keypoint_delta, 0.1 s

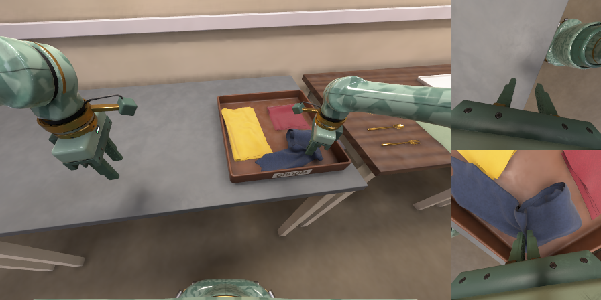R 276 446 349, 0 100 0, 35 0 94, 6. L -247 322 209, 0 100 0, 22 0 -98, 40. Base. Head 0 52. Camera 485, 0 79 62, 100 0 0

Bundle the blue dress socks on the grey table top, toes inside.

R500474502498499495502499503 L500500500500500499500500499 E501501
